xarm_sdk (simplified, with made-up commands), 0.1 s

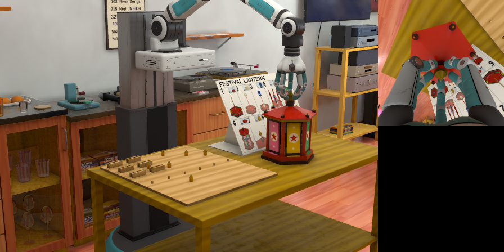R 726 56 245, 0 0 -100, -97 26 0, 34, tips 0 -25 147, 24 -8 147, 15 20 147, -15 20 147, -24 -8 147. Base. Camera 1928 -1527 605, -73 65 -24, 67 75 0
arm.set_servo_cartesian([726.0, 55.6, 245.0, -180.0, -0.1, -105.1])
arm.set_gripper_position(185)
arm.move_thumb(0.0, -25.3, 146.6)
arm.move_index(23.7, -7.7, 146.7)
arm.move_middle(14.8, 20.3, 146.7)
arm.move_ring(-14.7, 20.3, 146.6)
arm.move_little(-24.0, -8.1, 146.7)
base.move(0.0, 0.0, 0.0)

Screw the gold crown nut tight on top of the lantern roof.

arm.set_servo_cartesian([726.0, 55.3, 243.8, -180.0, -0.1, -105.3])
arm.set_gripper_position(159)
arm.move_thumb(0.0, -21.3, 146.6)
arm.move_index(19.7, -6.7, 146.7)
arm.move_middle(12.8, 17.3, 146.7)
arm.move_ring(-12.7, 17.3, 146.6)
arm.move_little(-20.0, -6.1, 146.7)
base.move(0.0, -0.1, 0.0)
